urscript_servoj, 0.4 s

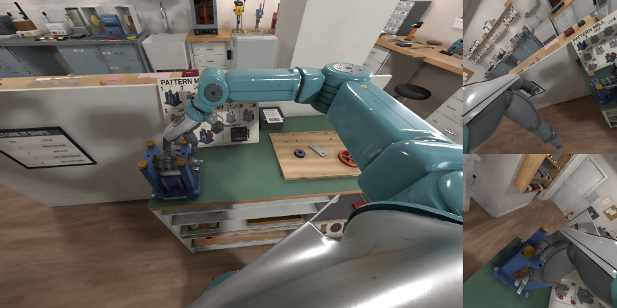R joints 95 41 -88 106 91 -54 -3, 474 -74 1033, 0 0 -100, 38 93 0, 31, tips 16 24 124, 24 71 126, 6 69 125. L joints 120 48 -57 110 89 -115 59, 413 230 1322, 0 0 -100, -100 0 0, 96, tips 15 12 123, 21 -106 124, 4 -106 125. Torso joints 330. Base. Head -30 48. Camera 129 -40 1384, 58 -33 -74, -50 -87 0
servoj([1.6571, 0.7166, -1.5428, 1.8547, 1.5943, -0.9428, -0.0571]) # right
rq_move(173) # right
set_thumb([0.016, 0.024, 0.124]) # right
set_index([0.024, 0.071, 0.126]) # right
set_middle([0.006, 0.069, 0.125]) # right
servoj([2.0929, 0.8335, -0.9933, 1.9131, 1.5543, -2.0022, 1.0317]) # left
rq_move(0) # left
set_thumb([0.015, 0.012, 0.123]) # left
set_index([0.021, -0.106, 0.124]) # left
set_middle([0.004, -0.106, 0.125]) # left
set_torso([0.330])
set_base([0.000, 0.000, 0.0000])
set_head([-0.5231, 0.8361])

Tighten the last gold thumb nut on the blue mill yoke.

servoj([1.6769, 0.6872, -1.5747, 1.9260, 1.5240, -0.9232, 0.0697]) # right
rq_move(175) # right
set_thumb([0.016, 0.025, 0.125]) # right
set_index([0.024, 0.070, 0.125]) # right
set_middle([0.007, 0.070, 0.125]) # right
servoj([2.0896, 0.8353, -0.9944, 1.9146, 1.5529, -1.9997, 1.0309]) # left
set_torso([0.331])
